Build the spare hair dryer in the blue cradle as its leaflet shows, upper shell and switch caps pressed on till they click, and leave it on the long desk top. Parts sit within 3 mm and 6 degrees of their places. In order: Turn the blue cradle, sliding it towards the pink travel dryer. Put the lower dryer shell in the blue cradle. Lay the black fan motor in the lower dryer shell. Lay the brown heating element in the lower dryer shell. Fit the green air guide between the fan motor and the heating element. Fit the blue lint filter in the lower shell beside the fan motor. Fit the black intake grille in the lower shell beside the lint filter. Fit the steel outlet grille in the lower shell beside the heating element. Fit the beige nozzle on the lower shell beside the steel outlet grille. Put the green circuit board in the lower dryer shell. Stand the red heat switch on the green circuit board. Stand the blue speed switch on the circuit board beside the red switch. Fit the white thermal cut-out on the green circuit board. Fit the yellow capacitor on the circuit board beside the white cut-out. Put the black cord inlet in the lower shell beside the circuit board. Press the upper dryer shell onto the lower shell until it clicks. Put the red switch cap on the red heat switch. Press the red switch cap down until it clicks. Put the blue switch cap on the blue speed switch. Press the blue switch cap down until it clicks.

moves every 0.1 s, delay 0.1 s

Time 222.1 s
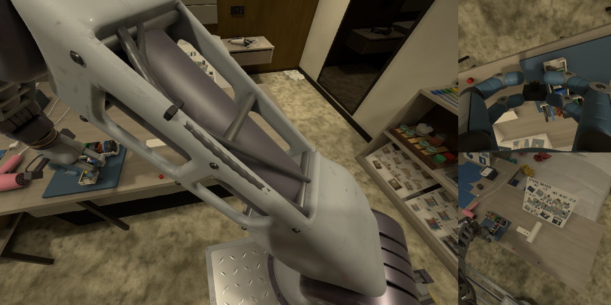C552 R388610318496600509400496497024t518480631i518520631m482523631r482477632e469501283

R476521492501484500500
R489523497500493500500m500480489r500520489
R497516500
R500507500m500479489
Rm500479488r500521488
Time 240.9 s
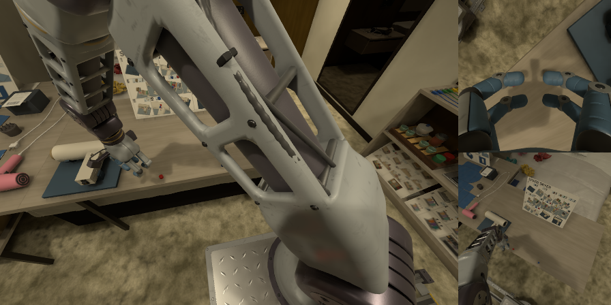C552 R424621328500600500413500549023t519480630i518519630m482519630r482481630e483492293

R515512497500507500500
R514510497500506500500
R511509497500505500500
R510508498500504500500
R508506499499503500500
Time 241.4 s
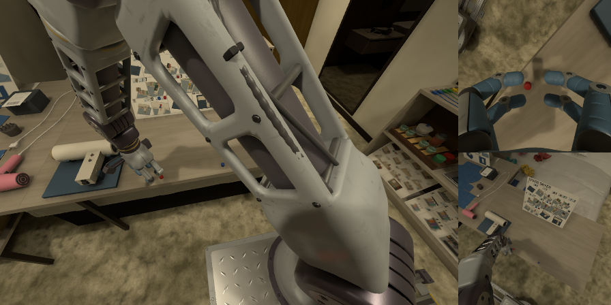C552 R433627327500600500420500560026t519479630i518520631m482521630r482479630e484491294

R506504499500502500500
R503502500500501500500
R501501500
hold
hold
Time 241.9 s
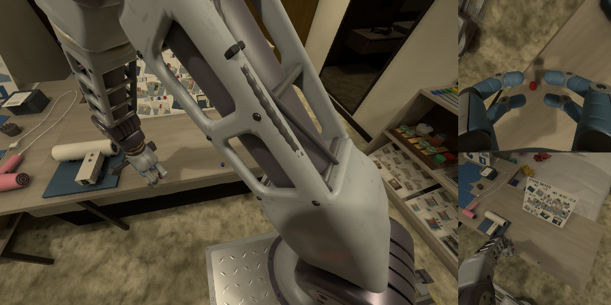C552 R435629327500600500421500562026t519479630i518520631m482521630r482479630e484491294

R501503500
R502506500
R503509500
R502511500
R501512500
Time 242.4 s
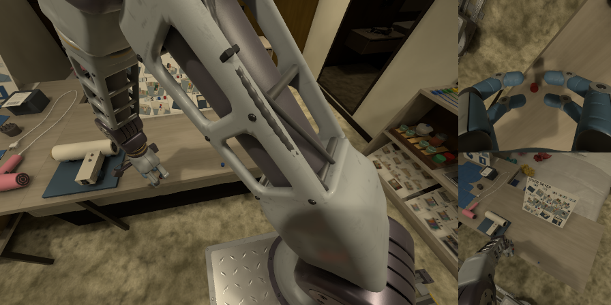C552 R436632327500600500421500562026t519479630i518520631m482521630r482479630e483493296

R500511500
R500509500
R500507500t500503501i500498500m500499501r500501501
R500505500t500506501i500495500m500495501r500504501
R500503500t500506500i500495500m500495500r500505500
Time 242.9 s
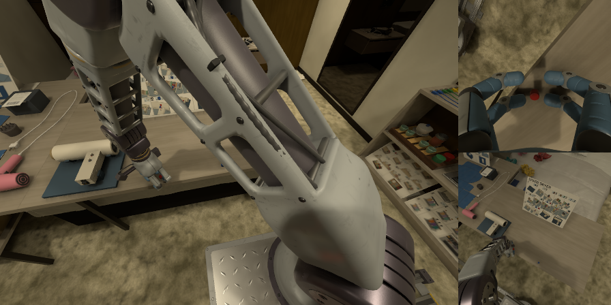C552 R436637327500600500421500562021t519482631i518519631m482520631r482480631e481496297

Ri500495500m500494500r500505500
Rt500503500i500495500m500494500r500505500
R500500500i500495500m500495500r500505500
Rt500503500i500495500m500494500r500505500
Rt500503500i500495500m500499500r500500499
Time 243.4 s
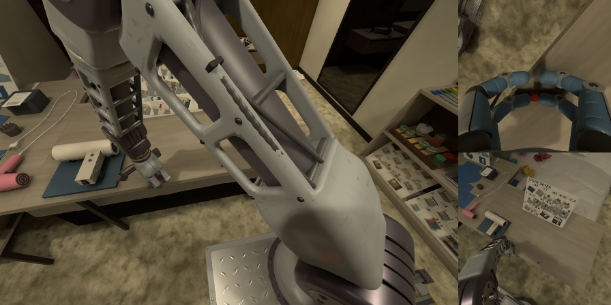C552 R436637327500600500421500562009t519487631i518511631m482513631r482486631e481496297

Rt500504500i500495500m500500499r500500499
Rt500504500i500495500
Rt500504500i500495500
Rt500504500
Rt500504500
Rt500501498i500496497m500496498r500504498
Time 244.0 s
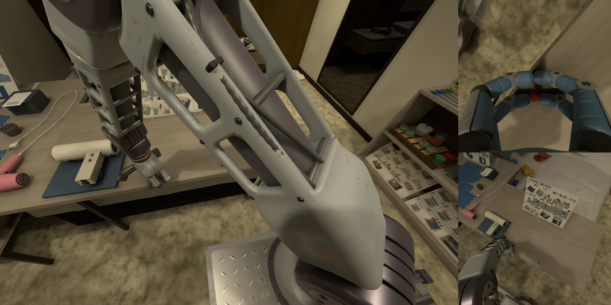C552 R436637327500600500421500562000t519493632i518506632m482513631r482486631e481496297

Ri500496497
R500499500t500501498i500495497m500495498r500505499
R499492500r500504499
R496482501500499500500
R485472503500494500500
R472466506500488500500
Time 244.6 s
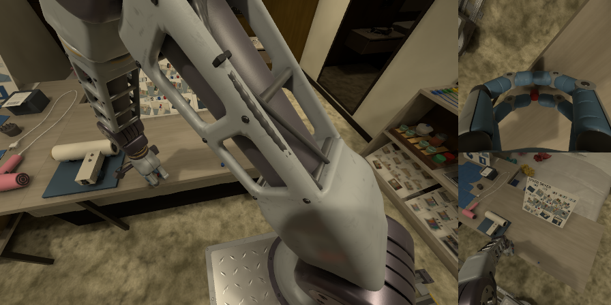C552 R434632327500600500420500560000t519492631i518504631m482512630r482487631e482494296

R456464510500482500500
R445465512500477500500
R439467513500475499500
R437468513500474500500i500497498
R436475514500473500500
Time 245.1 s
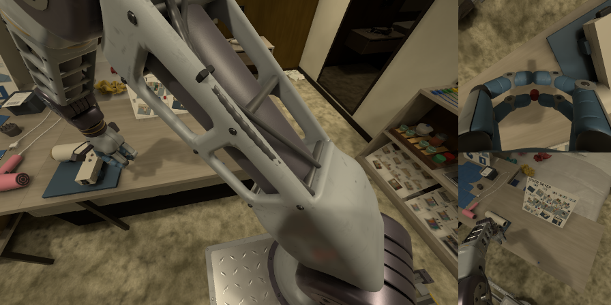C552 R405612333500600500403500523000t519492631i518504631m482512630r482487631e475499294

R437482514500474500500
R443495512500476500500
R452505510500480501500
R468515507500487501500
R483519504500493501500
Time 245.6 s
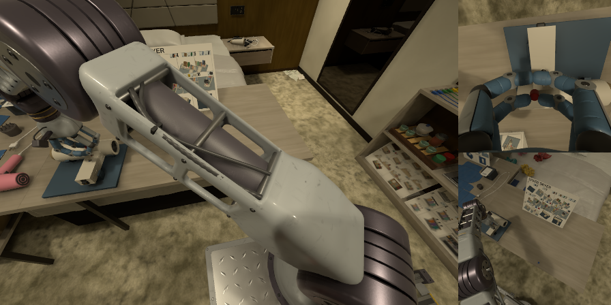C552 R380609338501600500401501486000t519492631i518504631m482512631r482487631e462518297

R494513502t500501498
R498505501
Rt500501499i500498498
R500501500
hold
hold
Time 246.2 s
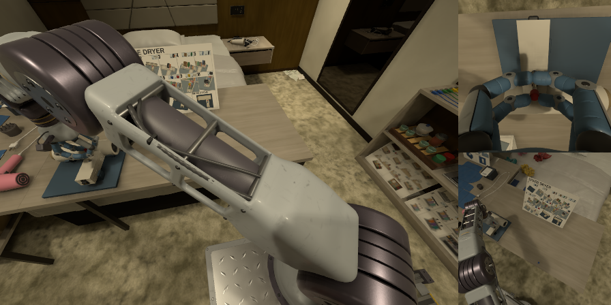C552 R377614339500600500402500482000t519492630i518505630m482512631r482487631e459525298

R500503501501500500500
R500506501501500499500
R500507501
R500507500
R500506500
R500506500
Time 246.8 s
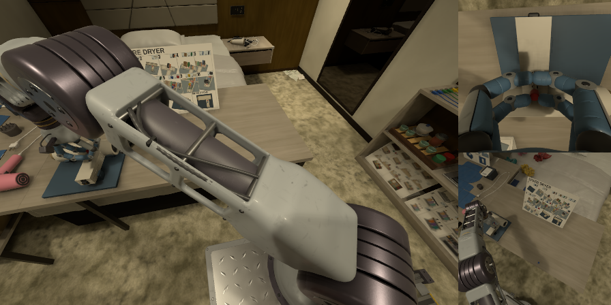C552 R377617339501600501402501482000t519492630i518505630m482512631r482487631e458526298

R500505500
R500505500
R500504500
hold
hold
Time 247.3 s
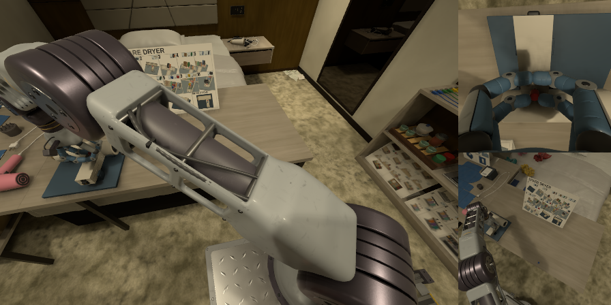C552 R377619339501600501402501482000t519492630i518505630m482512631r482487631e458527298

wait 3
R500501500
hold
hold
Rt500500499i500499499m500497498r500503498
R500500500t500495500i500506500m500501499r500499499
Rt500489501i500514501m500506500r500495500
R500499500t500489501i500516501m500508501r500493501
Rm500507501r500494501
Ri500506500
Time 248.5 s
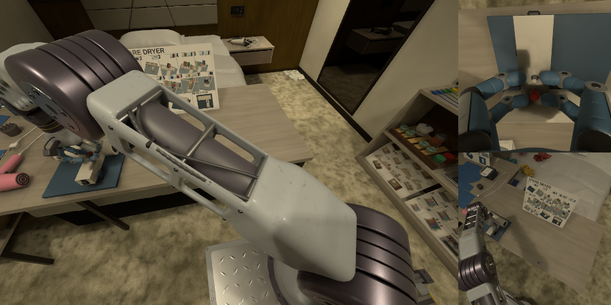C552 R377619339501600501402501482023t519480631i518519631m482519631r482481631e458527298

R500497500r500499500
R500495500t500506500i500498500m500498500r500502500
R500495500t500508500i500495500m500495500r500505500
Rt500506500m500495500r500505500
Rt500503500i500495500m500495500r500505500
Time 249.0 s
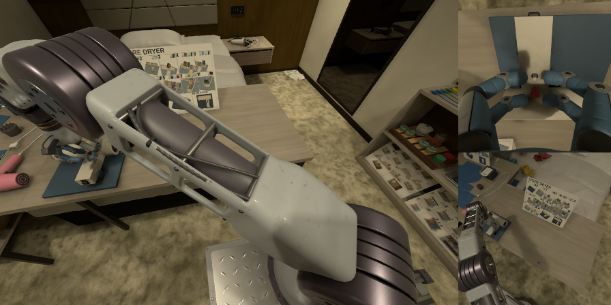C552 R377618339501600501402501482015t519486631i518517631m482516631r482484631e458527298

Rt500502500i500495500m500495500r500505500
Ri500495500m500495500r500505500
Rt500503500i500495500m500495500r500505500
R500501500t500503500i500495500m500494500r500506500
R500503500t500504500i500495500m500494500r500506500
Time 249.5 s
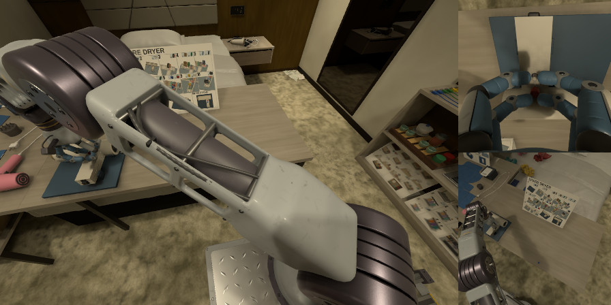C552 R377618339501600501402501482006t519489631i518511631m482510631r482490631e458527298

R500505500t500504500i500495500m500494500r500505500
R500506500t500504500i500495500
R500508500t500502499i500499499m500499499r500501499
R501510500t500505496i500491494m500490494r500511494
R501511500t500502497i500495496m500494497r500507497
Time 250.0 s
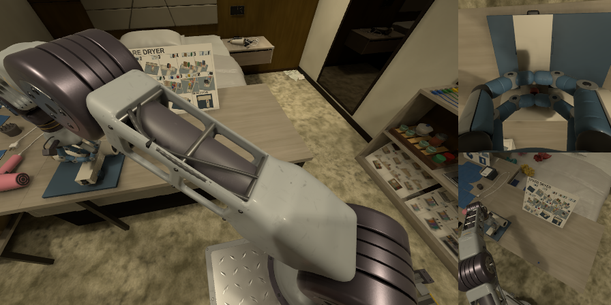C552 R377619340500600501402501482000t519493631i518507631m482506630r482493630e458527298

R501511499t500501499i500496498m500495499r500505499
R501511499i500497499
Rm500496500r500504500
hold
Ri500498499m500497500r500504500
R502509499r500503500
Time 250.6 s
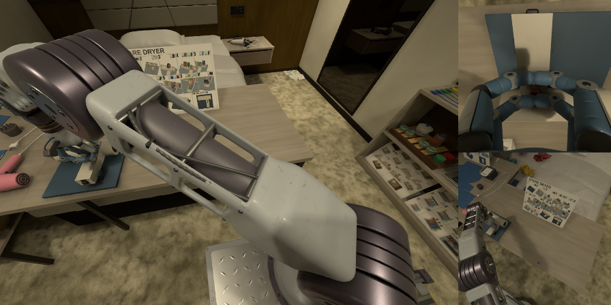C552 R377619340500600502402500482000t519493630i518506630m482506629r482494629e457527298

R502500499t500497500i500502500m500502501r500499501
R505489500499502499500t500490501i500510500m500510502r500490502
R519480501499508500500t500487501i500515501m500516502r500484502
R536477501499515500500t500489501m500514501
R554487502499523500500t500494499i500508500
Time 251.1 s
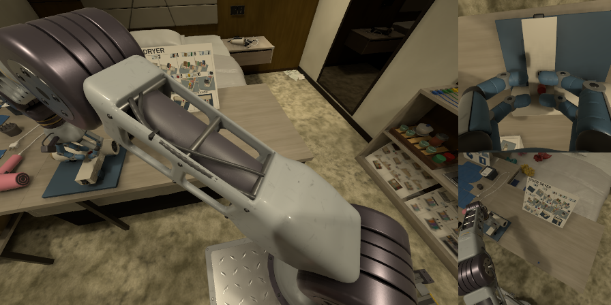C552 R385613340500600501400501493021t519481631i518518631m482519631r482481631e463517298

R565500502500528500500
R571506503500530500500m500501500
R572507502500531500500
R572507503499531499500m500499499r500501499
R572507502499531499500
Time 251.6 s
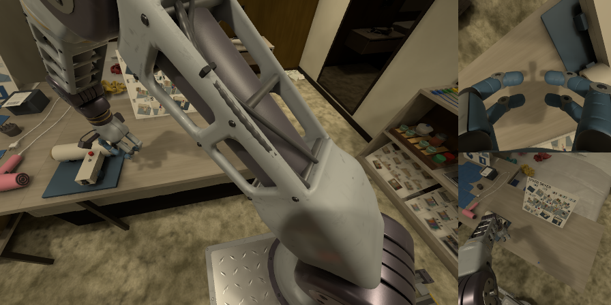C552 R417614341500600501408500540027t519478630i518521630m482522631r482478631e479498298

R572508503500531500500m500499500r500501500
R572507502500531500500
R571508502500531499500
R571508502500531499500
R572507503500531499500
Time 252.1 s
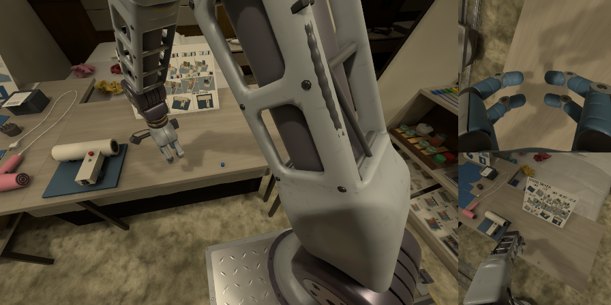C552 R458618343500600500449500586027t519478630i518521630m482521631r482479631e501483299

R571508503500530500500
R564515502500527500500
R554521501500523499500
R539522501500517499500
R525519501500511499500
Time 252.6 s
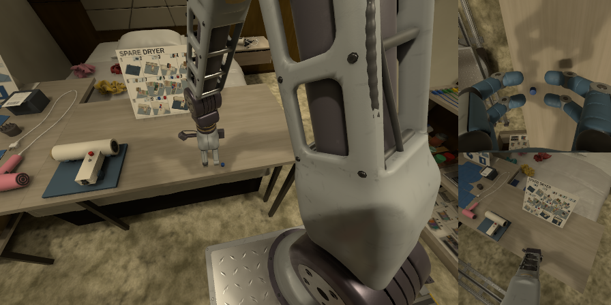C552 R489627344500600500492500600027t519478630i518521630m482521631r482479631e513481305

R512512501
hold
R500500499500500500500
hold
hold
R499502500
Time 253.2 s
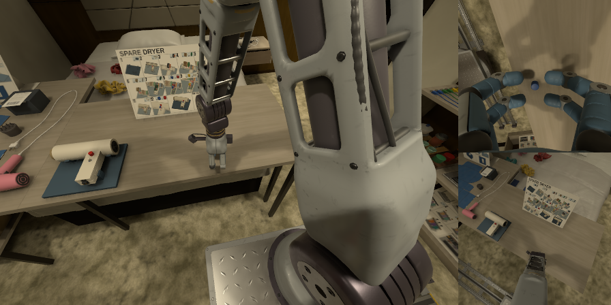C552 R492630344500600500497500600027t519478630i518521630m482521631r482479631e514482307

R500505500
R500509501
R500510500
R500510500
R500510500
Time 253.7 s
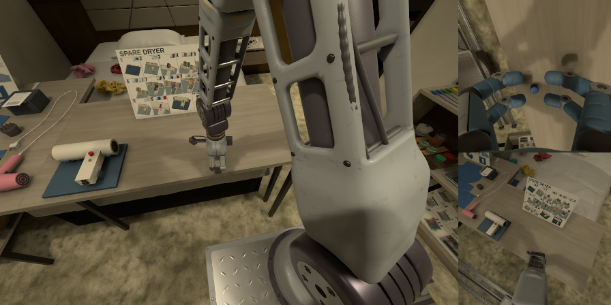C552 R492633344500600500497500600027t519478630i518521630m482521631r482479631e512484309

R500509500
R500507500t500502500i500498500m500498500r500502500
R500505500t500505500i500495500m500495500r500505500
R500503500m500495500r500505500
R500501500t500504500i500495500m500495500r500505500
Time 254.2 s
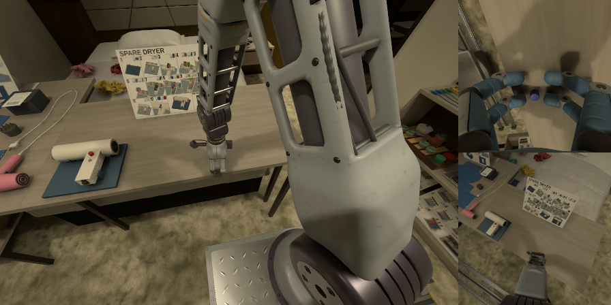C552 R492637344500600500497500600021t519482630i518518630m482518631r482482631e510487313

Rt500503501i500495500m500495500r500505500
Ri500495500m500495500r500505500
Rt500503500i500495500m500495500r500505500
Rt500504500i500495500m500500499r500500499
Rt500504499i500495500m500500499r500500499
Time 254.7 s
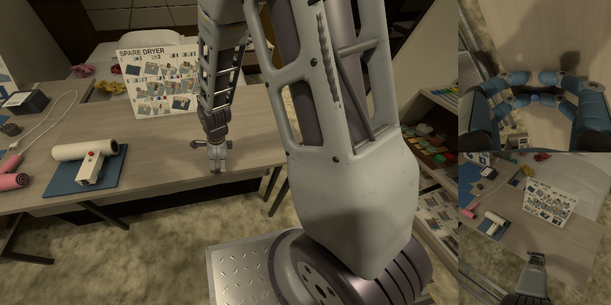C552 R492637344500600500497500600011t519485631i518512630m482513631r482487631e510487313

Rt500504500i500495500
Rt500504500i500495500
Rt500504500
Rt500504500
Rt500504500
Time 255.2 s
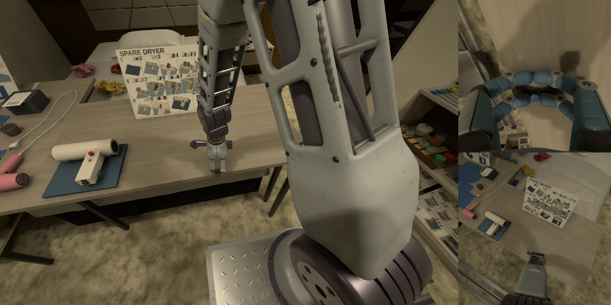C552 R492637344500600500497500600000t519492631i518506631m482514631r482486631e510487313

Rt500500499i500497498m500498499r500502499
R499499500t500500498i500496497m500496498r500504498
R495494500500498500500t500501498i500495497r500505498
R489488499500495500500m500496499
R474486497500489500500
R459488496500482500500
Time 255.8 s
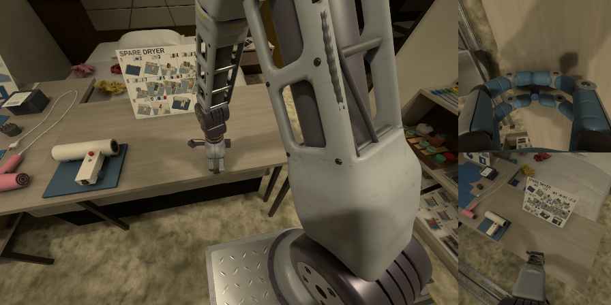C552 R490635344500600500493500600000t519492630i518505630m482513630r482487630e510485311

R444488495500476500500
R436486494500472500500
R432485494500470500500
R431486494500470500500
R431486494500470500500
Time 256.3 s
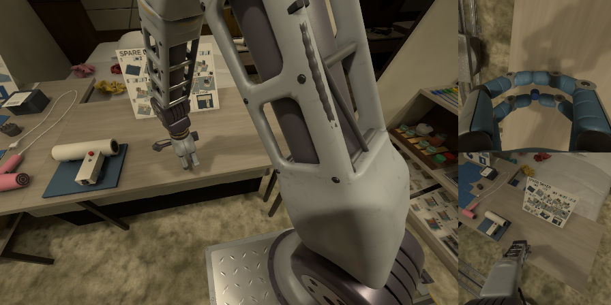C552 R457627341501600500447500585000t519492630i518505630m482513631r482487630e495487301

R431485493500470501500
R431486493499470501500
R431486494499470500500
R431486494500471500500i500497499
R432485494500471501500t500501499
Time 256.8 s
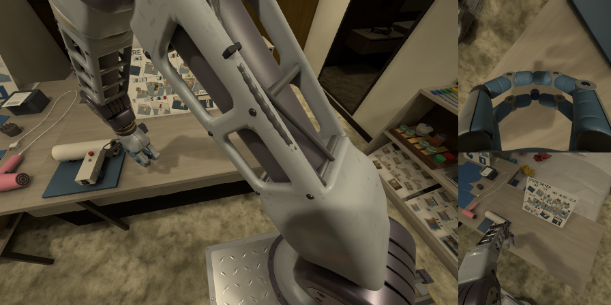C552 R425620337501600500413501550000t519492630i518505630m482513631r482487630e483494297

R432485494500470501500
R432486494500470501500i500497498
R437487494500473501500
R446491495500477501500
R462499497500484501500
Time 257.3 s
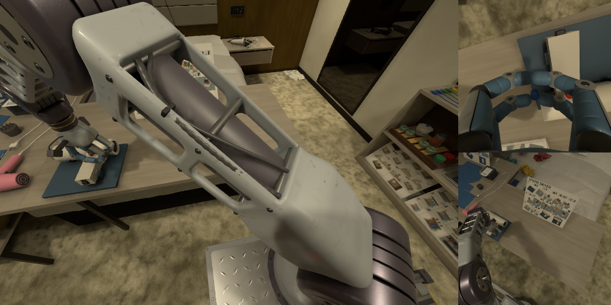C552 R387612334500600500400500495000t519491630i518504630m482513631r482487630e464514294

R478508498500491500500
R491508500500496500500
hold
R500500500
Ri500498499
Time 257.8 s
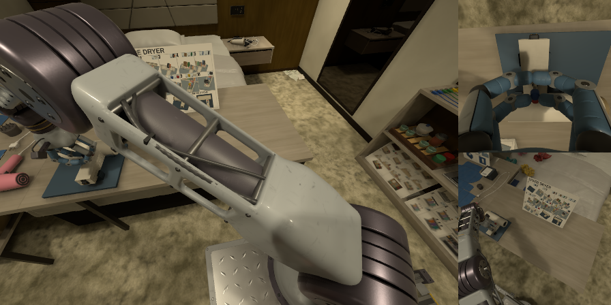C552 R379614333501600500402501482000t519491630i518504630m482513631r482487630e459521295

hold
R500502501500500501500
R500505501
R500507501500500501500
R500507500
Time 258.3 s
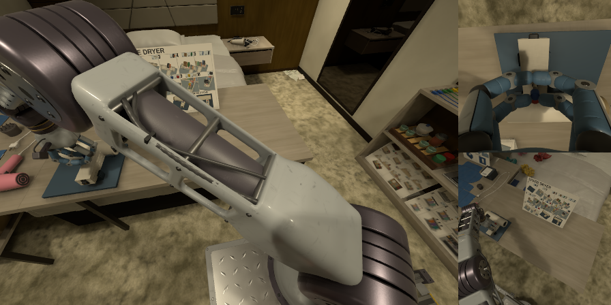C552 R378615333499600500402500483000t519491630i518504630m482513631r482487630e460520295

R500506500
R500506500
R500506500
R500505500
R500503500
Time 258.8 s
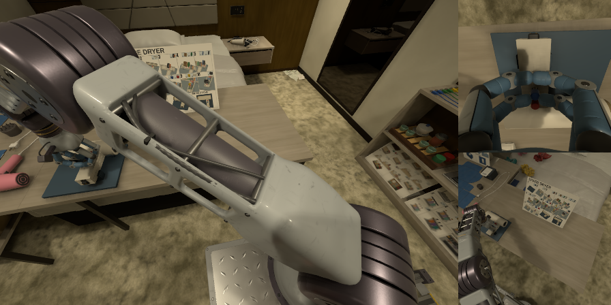C552 R379619333499600500402499483000t519491630i518504630m482513631r482487630e459522295

hold
Rt500501499
hold
Ri500499498
Rt500498499i500503499m500499498r500501499
R500500500t500491501i500511501m500504500r500496500
Rt500488501i500516501m500507500r500493500
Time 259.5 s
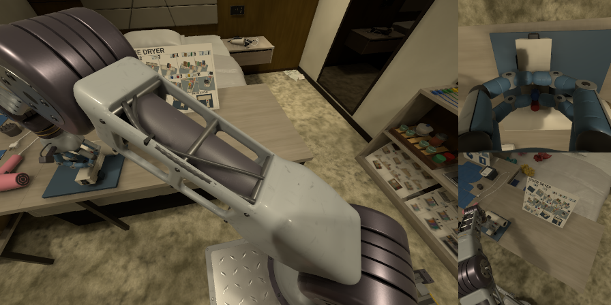C552 R379619333499600500402499483000t519490630i518506630m482513630r482487630e459522295

hold
hold
Rr500498500
Ri500501500
hold
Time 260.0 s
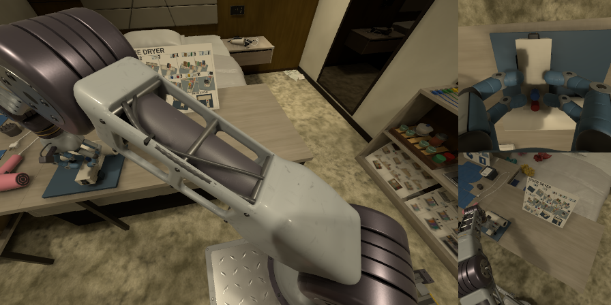C552 R379619333499600500402499483026t519479631i518521631m482520631r482480630e459522295

R500499500t499501500i500499500
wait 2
R500499500
R500498500
R500497500t500502500i500498500m500498500r500502500
R500497500t500505500i500495500m500495500r500505500
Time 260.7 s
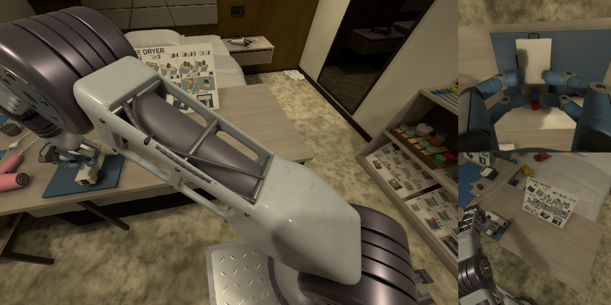C552 R379618333499600500402499483024t518480631i518520631m482520631r482480630e459521295

R500497500i500495500m500495500
Rt500504500i500495500m500495500r500505500
Rt500503500i500495500m500495500r500505500
Rt500503500i500495500m500495500r500505500
Rt500503500i500495500m500495500r500505500
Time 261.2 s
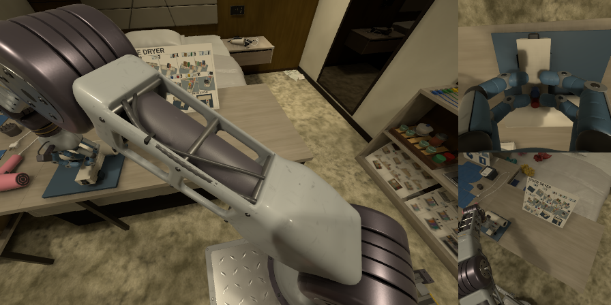C552 R379617333499600500402499483012t518486631i518514631m482514631r482486631e459521295

R500502500t500504500i500495500m500495500r500505500
R500503500t500504500i500495500m500495500r500505500
R500505500t500504500i500495500m500495500r500505500
R500505500t501504500i500496500r500504500
R500508500t501505500m500497500
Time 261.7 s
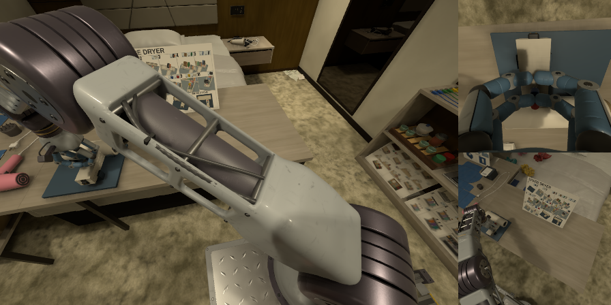C552 R378618333499600501402499483000t518491631i518506631m482507631r482493631e459521295

R500510499t500503498i500495497m500495498r500505498
R501511499t500505496i500491494m500491495r500509495
R501512499t500502498i500495497m500495499r500505499
Rr500504500
hold
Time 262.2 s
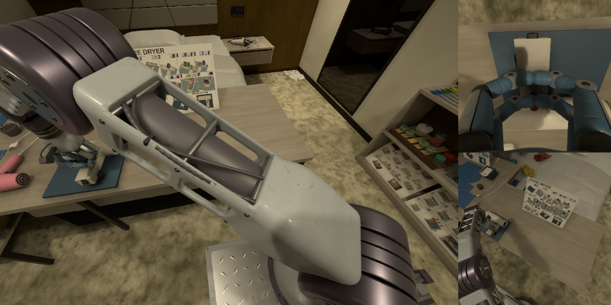C552 R378619333498600501402498483000t519493631i518505631m482506629r482495628e459522295

Rt500501498m500497500r500503500
hold
Ri500497498r500502500
R501506500r500502501
R501501500t500501499m500498501r500501501
R502495499t500495501i500505501m500506503r500494503
R502488498t500483502i500519502m500519504r500480504
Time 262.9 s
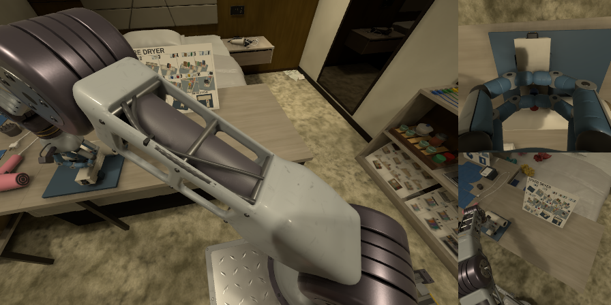C552 R378619333499600501402499483000t519492630i518505630m482506629r482494629e459522295

R501480495t500476502i500528502m500527502r500473502
R502476490500500500500t500480501i500524501m500524501r500476501
R503473486m500514500r500486500
R503472484r500495500
R503473485
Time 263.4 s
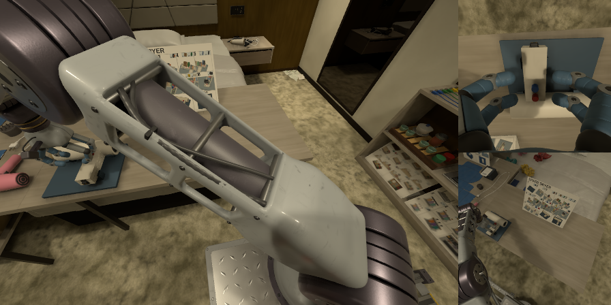C552 R379607329499600501402499483050t519467632i518532632m482534632r482466632e462515292

R503476486
R503479488m500499500
R502482489
R502487492t500501500r500501500
R501491494
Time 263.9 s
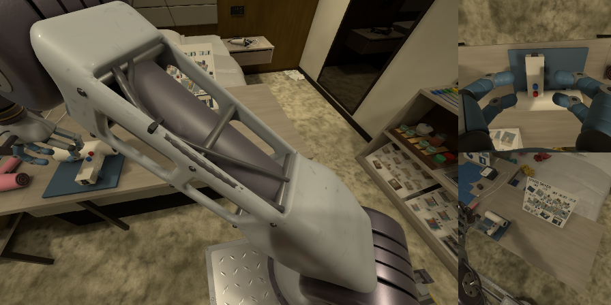C552 R381596322499600501402499483051t519467632i518533632m482534632r482466632e466507287

R501495497
hold
hold
hold
hold
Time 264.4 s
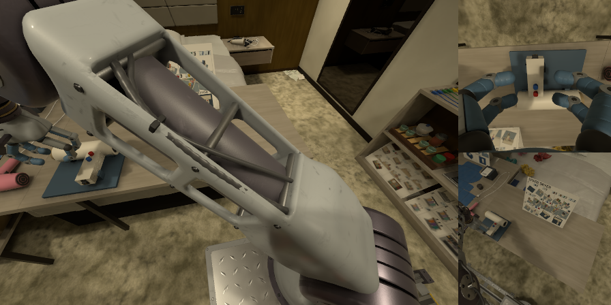C552 R381594321499600501402499483050t519467632i518533632m482533632r482467632e466505286

hold
hold
hold
hold
hold
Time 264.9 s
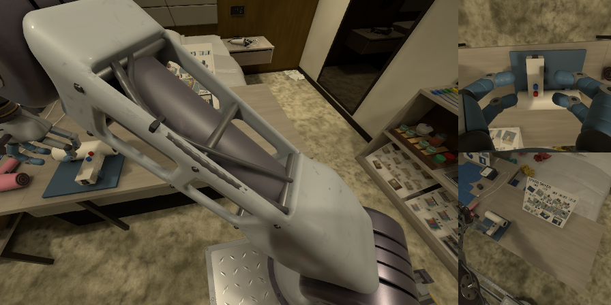C552 R381594321499600501402499483050t519467632i518533632m482533632r482467632e466505286

done
